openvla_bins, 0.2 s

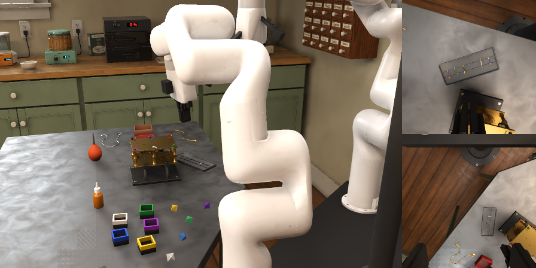R 143 -216 1229, 1 94 35, -65 27 -71, 89. L -51 -62 1294, 11 91 41, 49 31 -82, 1. Camera 561, -1 -94 -35

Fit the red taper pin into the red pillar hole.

128 128 128 128 128 128 255 115 119 120 123 152 149 0
